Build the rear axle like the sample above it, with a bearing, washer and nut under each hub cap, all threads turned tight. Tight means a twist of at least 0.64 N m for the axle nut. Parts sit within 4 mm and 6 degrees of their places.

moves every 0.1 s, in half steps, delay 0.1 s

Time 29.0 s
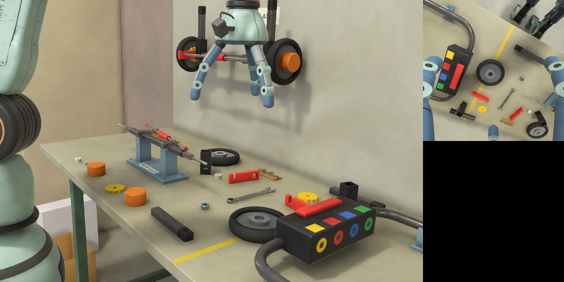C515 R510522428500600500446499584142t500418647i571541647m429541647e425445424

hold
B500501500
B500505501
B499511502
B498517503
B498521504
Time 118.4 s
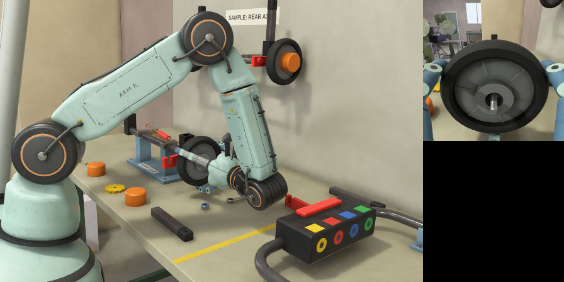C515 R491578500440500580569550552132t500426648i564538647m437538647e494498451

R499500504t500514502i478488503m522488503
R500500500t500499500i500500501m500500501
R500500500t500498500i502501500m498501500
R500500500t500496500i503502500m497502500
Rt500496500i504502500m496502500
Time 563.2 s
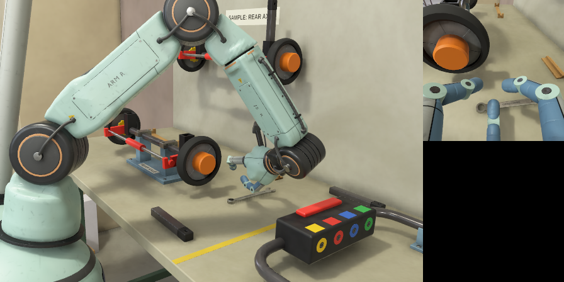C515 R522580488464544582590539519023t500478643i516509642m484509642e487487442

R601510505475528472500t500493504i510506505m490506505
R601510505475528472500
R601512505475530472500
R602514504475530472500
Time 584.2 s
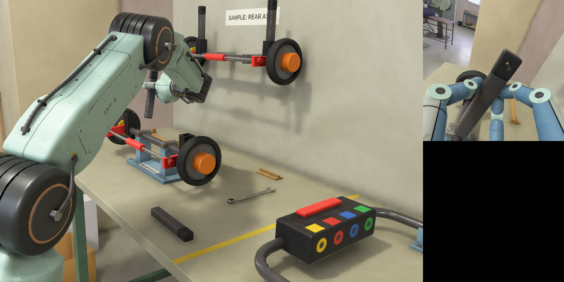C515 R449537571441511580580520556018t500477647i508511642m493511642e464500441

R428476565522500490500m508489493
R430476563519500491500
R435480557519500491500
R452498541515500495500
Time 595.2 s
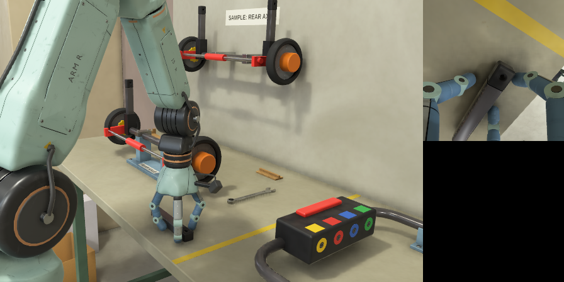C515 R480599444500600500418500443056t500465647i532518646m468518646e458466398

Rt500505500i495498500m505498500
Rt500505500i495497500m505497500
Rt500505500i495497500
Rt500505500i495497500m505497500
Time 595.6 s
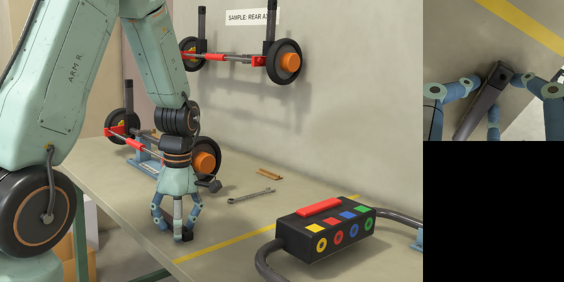C515 R480599444500600500418500443046t500472647i528516647m472516647e458466398

Rt500505500i495497500m505497500
Rt500505500i495497500
Rt500505500i495497500m505497500
Rt500499500i495497500m505497500
Rt500499500i499500500
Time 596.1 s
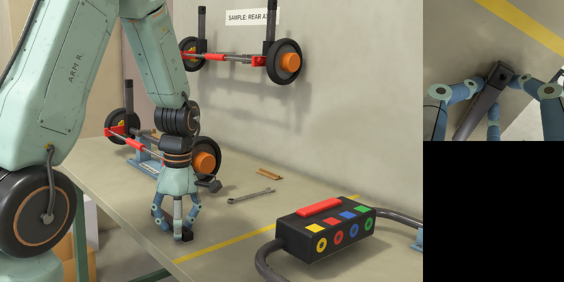C515 R480599444500600500418500443038t500476647i524514647m475514647e458466398

Rm505497499
Rm505497500
hold
Rm505497500
Rm505496500
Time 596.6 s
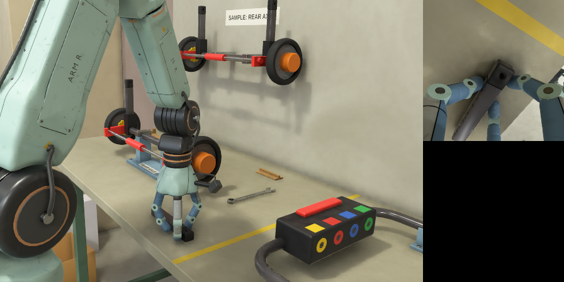C515 R480599444500600500418500443037t500475647i524514647m478514647e458466398

Rm503498500
Rt500508497i491495497m508494496
Rt500515494i483490493m516490492
Rt500520491i478487489m521487488
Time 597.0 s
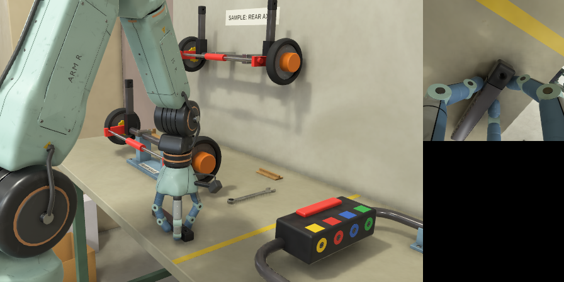C515 R480599444500600500418500443032t500476647i521513646m481512646e458466398

Ri485488491m517487490
Ri487489492m514487491
Ri492489494m509487493
hold
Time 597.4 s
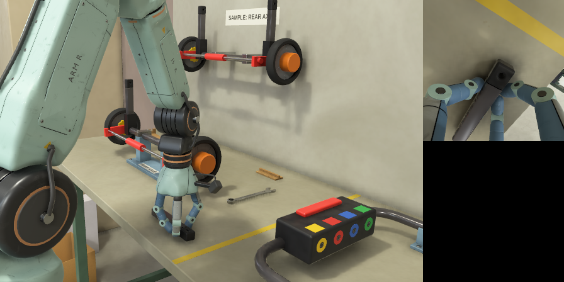C515 R481600444500600501418501443019t500477646i510512642m492512643e458466398

hold
hold
Ri494488495m507486494
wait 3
Ri495488495m506485494
hold
hold
R499478499t500519491i495487494m505484493
R500454500499502501500
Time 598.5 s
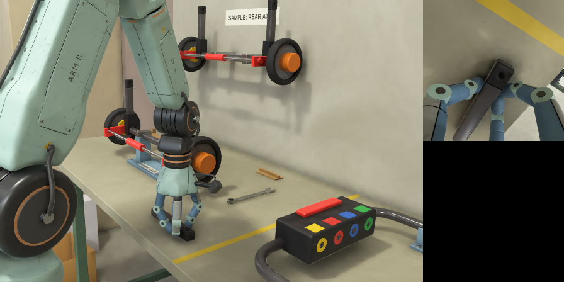C515 R480598444500600500418500443019t500477646i510511642m492511643e457466397

R500444506504512504500t500520491i496487495
R502446513509524508500
R505448518512536514500
R505450524516544518500i497487496m504484494
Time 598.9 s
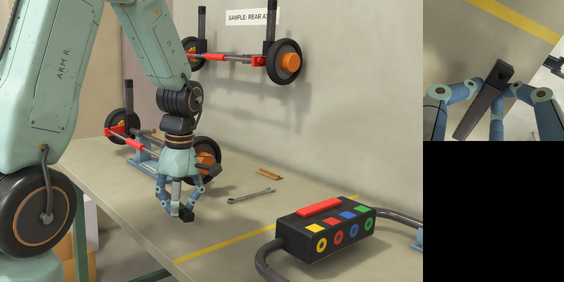C515 R481586447495600507410498457019t500477647i510511642m492511643e453463389

R504452525517548520500
R504452525515548522500
R503454527513548525500
R504456528511546526500
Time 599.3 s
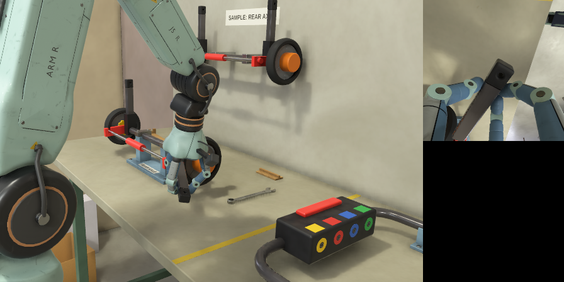C515 R481577452486597520402488487019t500476647i510511642m491511643e451461385

R504456531511546526500i498487496m503484494
R504456531510544528500
R503460530509542529500
R503460532509544532500t500521490i499487496
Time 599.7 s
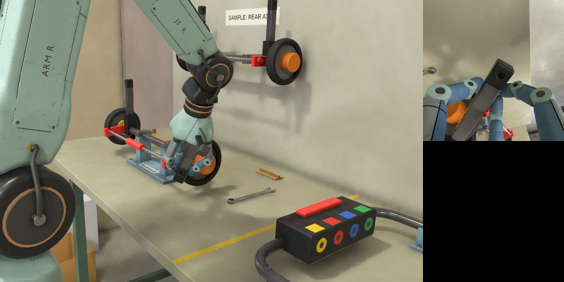C515 R482567459475591534407468519019t500476647i510511642m491511643e450461384

R502460534506544535500
R500460535505540537500
R502462537505538537500i500487497m502484495
R502462537503538538500
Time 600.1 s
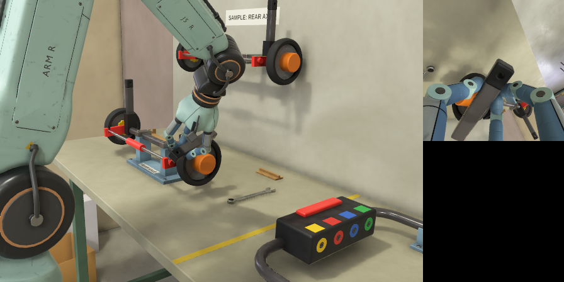C515 R482558467465581547430444544019t500476647i510511642m491510643e451461385

R502462537502538540500t500520491i492491494m510489492
R502464534502534540500
R502464537501534541500
R502464537499532543500
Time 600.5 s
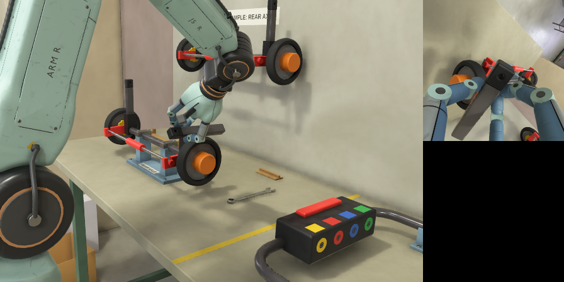C515 R482549476457569558464428559018t500477647i509511642m492511643e454462387

R502462537498530544500
R502462537497528545500
R502462537498528547500
R502464537497526548500
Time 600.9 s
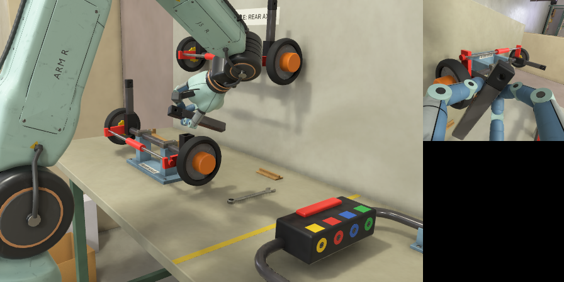C515 R482540484450555567505424565018t500477647i509511642m493511642e457464390

R500464535495522547500
R499462537495520550500
R501462538495520550500
R502466537494518551500
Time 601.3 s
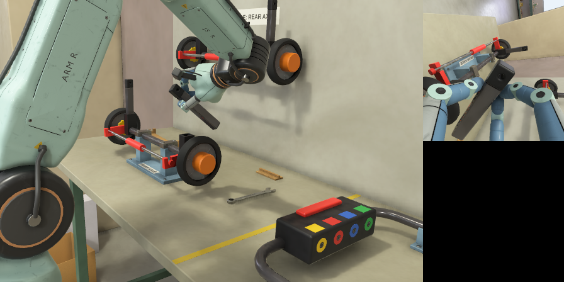C515 R482531493445538574543436564018t500477647i509511642m493511642e461466393

R502470540494514551500i494489494m508488493
R502478542493512550500
R502488545493512553500
R501498547493510553500
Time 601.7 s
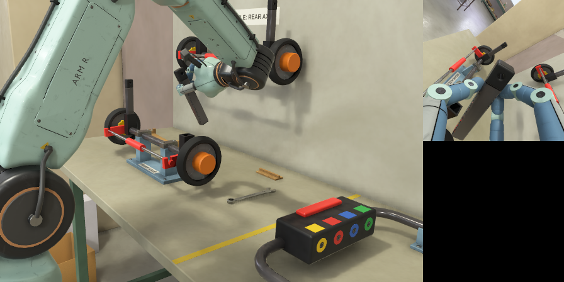C515 R482525502442520579570463561018t500477647i509511642m493511642e465469398

R503506551493506553500
R504512549494504548500
R502522537495502536500
R500526518497502519500
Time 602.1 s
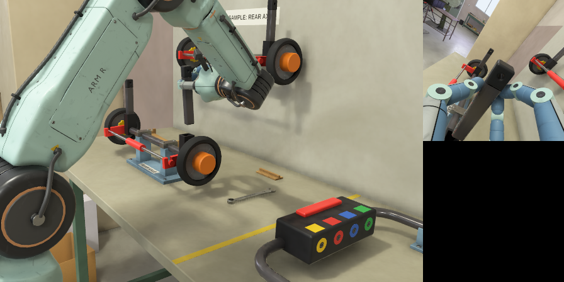C515 R483526513440503580580495560018t500477647i509511642m493511642e472475407

R500518506499502507500
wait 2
R500500500
hold
R501504501497492497500
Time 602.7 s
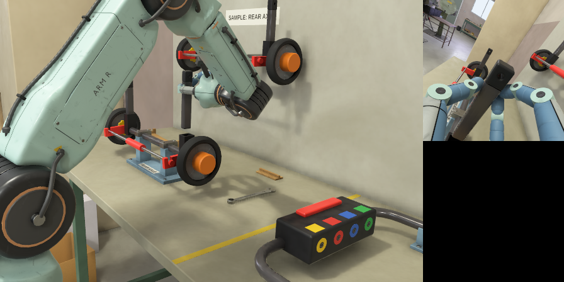C515 R483529514441500581581500559018t500477647i509511642m493511642e474478410

R503506500497486494500
R503510500497488494500
R500512500497494497500
R499514499
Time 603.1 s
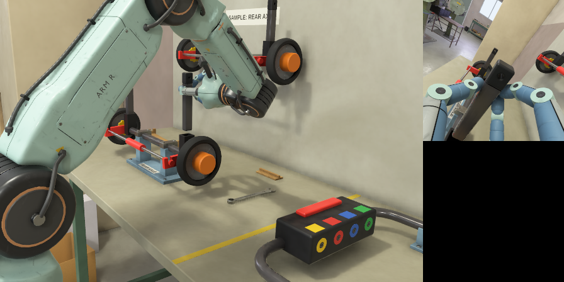C515 R483531514435503576576499565018t500477647i509511642m493511642e476480412

R499516499
R500516500
R500516500
hold
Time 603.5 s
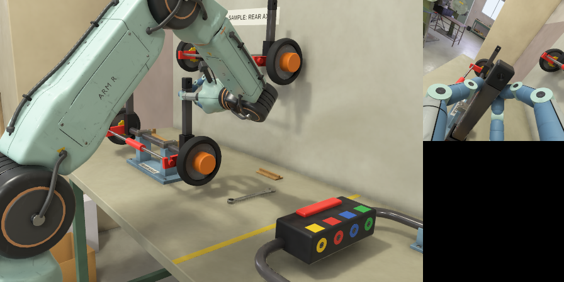C515 R483534514435504576576499565018t500477647i509511642m493511642e477482413

hold
hold
R500516500t500529484i482483485m519482483
R500532500t500540473i471477469m530475467
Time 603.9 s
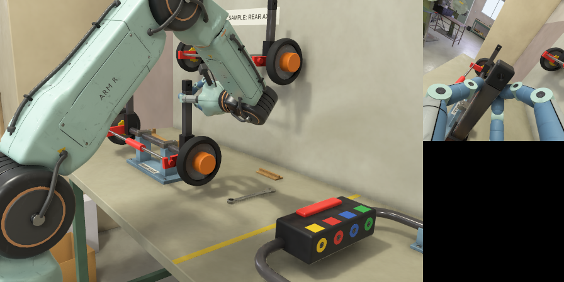C515 R483535514435504576576499565018t500477647i509511642m493511642e477482413

R501536501t500541472i471476469m530475466
R500532500t500542471i471476468m529475466
R500526500
R500520500
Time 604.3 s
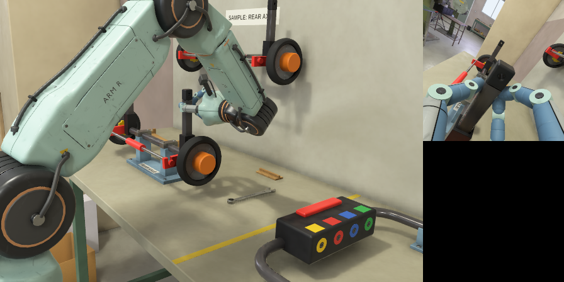C515 R483542514435504576576499565016t500478646i506511640m496511641e479485416

R500520500m529474466
R500526500
R501526501
hold
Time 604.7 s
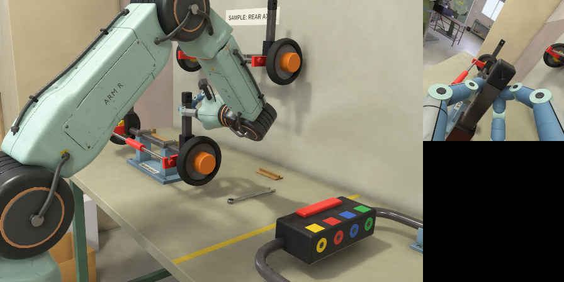C515 R483544514435503576576499565016t500478646i507512641m497511641e480486417

R501524501
hold
R501522501
R501514501
R501506501
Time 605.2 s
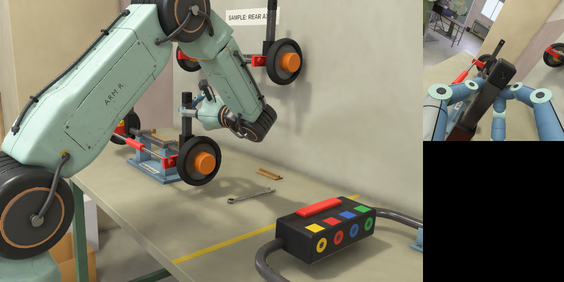C515 R483544514435503576576499565016t500478646i508512641m498511641e480486417

R501498501
R501492501
R500492500
hold
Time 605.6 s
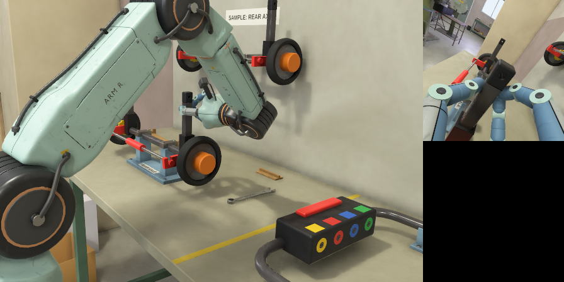C515 R483544514435504576576500565015t500478646i506511641m497511641e480486416

Rm528474465
hold
Rt500533480i476481478m524479475
R500498500t500512495i491492494m509492493
Rt500499500i501500500m499500500
R500500500t500497500i503501500m498501500
Rt500495500i504502500m497502500
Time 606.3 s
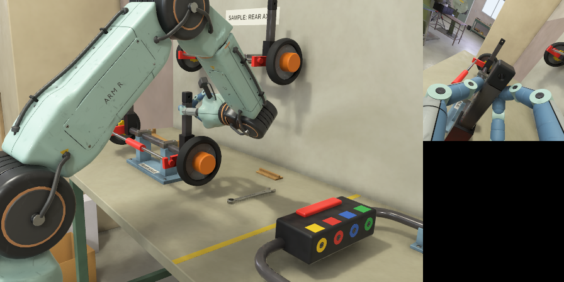C515 R483543514435504576576499565019t500476647i507512641m495512642e480485416

Rt500490500i513504503m485505503
Rt500490499i514505504m483506503
Rt500496500i515502505m483503504
R503502497t500501500i510501503m489501502
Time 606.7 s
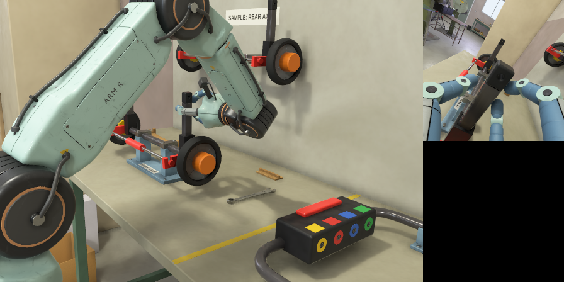C515 R483543514435504576576499565040t500466646i519516644m481517645e480485416

R515500484m494499501
R527498468i503500500
R531498463i502500500m498500500
R530498467
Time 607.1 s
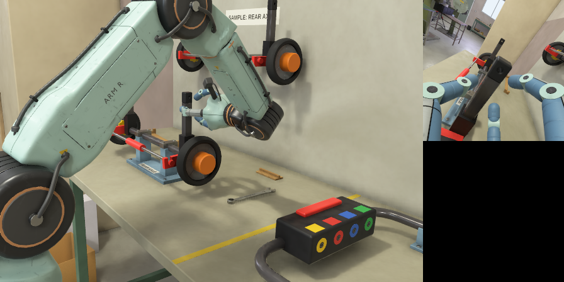C515 R488543508435504576576499565047t500468647i527516646m473516646e481485414

R517500481500498500500
hold
hold
R499484480t500494500i506503500m495503500
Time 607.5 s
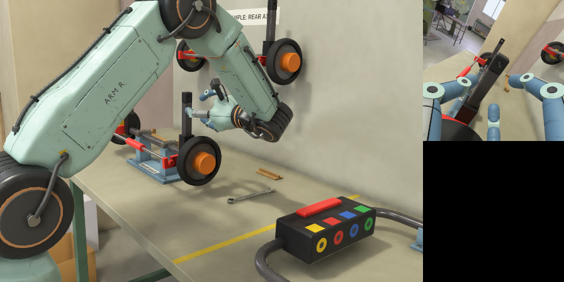C515 R490543506434504575575499566048t500468647i527516646m472516646e483485413

R499468456t500489500i510506500m490505500
R498456436i509505500
R498450428
R498456439
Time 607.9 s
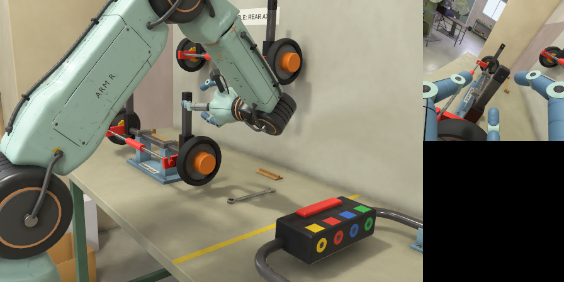C515 R490536495435504576576499565067t500458647i536521646m464521646e479480407

R498468455
R500484476
R501494493
hold
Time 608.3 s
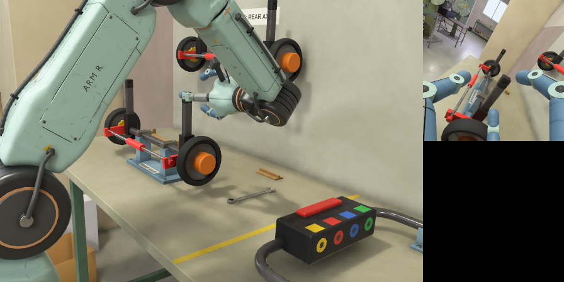C515 R490530487435504575576499566070t500457647i537521646m463521646e475474400

hold
hold
hold
hold
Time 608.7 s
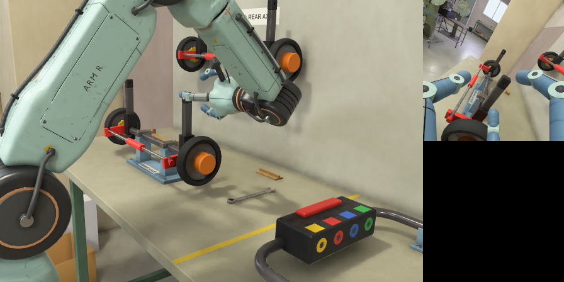C515 R490530487434504575575499566070t500457647i537521646m463521646e475474400

hold
hold
hold
hold
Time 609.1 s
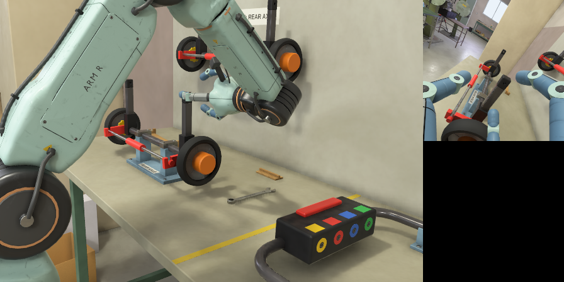C515 R490530487434504575575499566070t500457647i537521646m463521646e475474400

done
